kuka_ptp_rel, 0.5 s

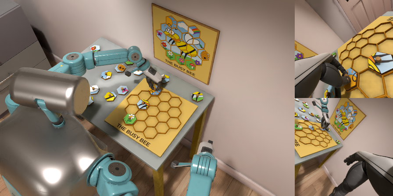R joints 76 119 -54 135 103 -50 7, 379 -404 192, 0 0 -100, 97 26 0, 96, tips 15 -12 123, 21 106 124, 4 106 125. L joints 93 14 -83 57 101 -57 -40, 643 15 43, 0 0 -100, -26 96 0, 0, tips 16 -36 125, 16 -58 126, 7 -45 63. Torso joints 169. Base. Camera -13 -525 1104, 44 40 -80, 62 -78 -5

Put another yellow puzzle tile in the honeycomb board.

R: PTP_REL {A1 0.05, A2 0.07, A3 -0.01, A4 0.03, A5 0.06, A6 0.00, A7 -0.04}
L: PTP_REL {A1 -0.11, A2 0.13, A3 -0.04, A4 0.28, A5 -0.12, A6 0.15, A7 0.13}
L: GRIP(7.5)
L: SET_thumb({thumb_x -1.5, thumb_y 16.6, thumb_z 3.2})
L: SET_index({index_x -2.2, index_y -16.2, index_z 3.6})
L: SET_middle({middle_x 0.0, middle_y 0.0, middle_z 1.0})
